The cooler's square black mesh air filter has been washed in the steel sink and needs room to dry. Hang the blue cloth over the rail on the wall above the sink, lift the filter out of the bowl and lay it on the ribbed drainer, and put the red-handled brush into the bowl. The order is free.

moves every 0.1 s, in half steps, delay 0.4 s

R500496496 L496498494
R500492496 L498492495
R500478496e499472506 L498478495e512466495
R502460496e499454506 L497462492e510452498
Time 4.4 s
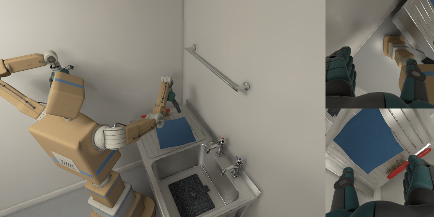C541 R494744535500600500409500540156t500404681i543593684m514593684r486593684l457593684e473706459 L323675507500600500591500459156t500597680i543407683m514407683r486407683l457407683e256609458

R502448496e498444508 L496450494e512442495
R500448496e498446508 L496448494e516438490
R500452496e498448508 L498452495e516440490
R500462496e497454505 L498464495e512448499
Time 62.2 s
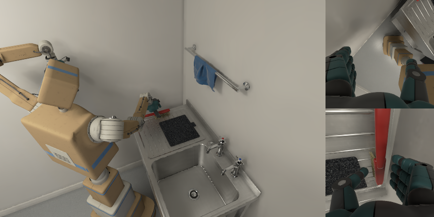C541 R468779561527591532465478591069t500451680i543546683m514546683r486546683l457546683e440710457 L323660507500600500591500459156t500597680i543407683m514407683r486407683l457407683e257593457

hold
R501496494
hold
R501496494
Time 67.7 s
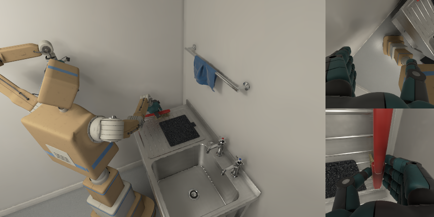C541 R468781562527590533465478591030t500465680i543521683m514521683r486521683l457521683e440709458 L323660507500600500591500459156t500597680i543407683m514407683r486407683l457407683e256593457

R556488412493502501500
R562504408
R561504407496500500500
R558502404496500500500
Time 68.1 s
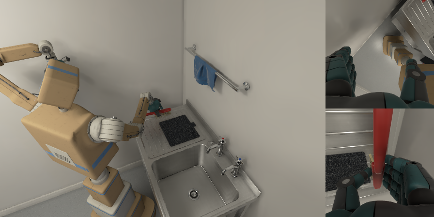C541 R471769552527590533465477591030t500465680i543521683m514521683r486521683l457521683e439718449 L323660507500600500591500458156t500597680i543407683m514407683r486407683l457407683e256594457

R556498403494502499500
R554498404
R556496403495500497500
R556496403495500497500
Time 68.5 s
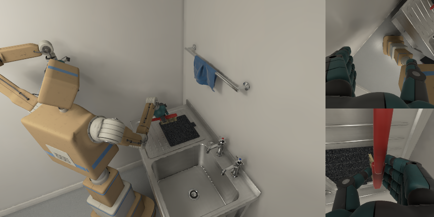C541 R484770532526592530465480592030t500465680i543521683m514521683r486521683l457521683e444727435 L323660507500600500591500459156t500597680i543407683m514407683r486407683l457407683e257593457

R556494403495502497500
R554492402493500496500
R552492403493500496500
R550494402494500495500
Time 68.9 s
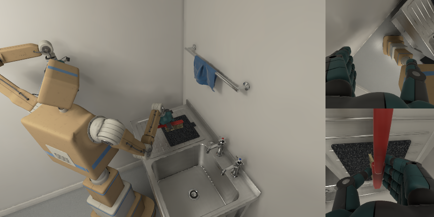C541 R494770514527592528465483592030t500465680i543521683m514521683r486521683l457521683e452733419 L323660507500600500591500458156t500597680i543407683m514407683r486407683l457407683e256594457

R546496400492500494500
R545502399491500495500
R542508400491498495500
R538518398491498495500
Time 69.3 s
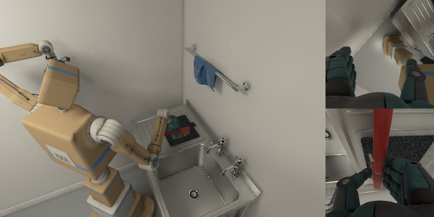C541 R508769491529593524465487593030t500465680i543521683m514521683r486521683l457521683e463734402 L323660507500600500591500459156t500597680i543407683m514407683r486407683l457407683e256594458

R535526401493498496500
R531538408495498497500
R528552411495500497500
R523564420496500498500
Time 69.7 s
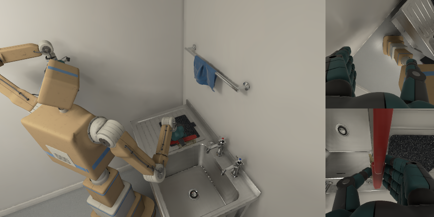C541 R517771468533593518464494593030t500465680i543521683m514521683r486521683l457521683e472730381 L323660507500600500591500458156t500597680i543407683m514407683r486407683l457407683e256594458

R520572429500500500500
R515582440504500502500
R509590451505498503500
R505596460505500503500
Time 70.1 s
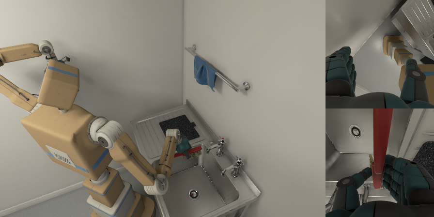C541 R525782449534593515463499593030t500465680i543521683m514521683r486521683l457521683e476724362 L324660507500600500591500458156t500597680i543407683m514407683r486407683l457407683e257593457

R499596466505502503500
R494598472507500504500
R489600477508500502500
R487600478506502501500
